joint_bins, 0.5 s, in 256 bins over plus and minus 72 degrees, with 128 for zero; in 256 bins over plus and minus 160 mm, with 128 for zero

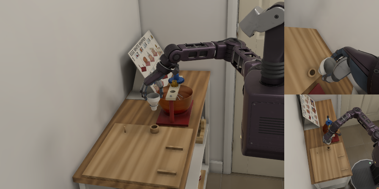R joints 88 73 -81 110 83 -60 13, 496 -270 182, 0 -1 -100, 91 42 0, 52, tips 13 7 105, 18 71 105, 3 71 105, -11 66 102, -23 67 91. Torso joints 621. Base. Camera 102 884 806, 32 -84 -45, -94 -31 -9

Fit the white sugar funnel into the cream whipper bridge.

133 145 138 118 150 114 98 117 128 128 128 128 128 128 128 128 128 128 128 128 128 128 128 128 128 128 128
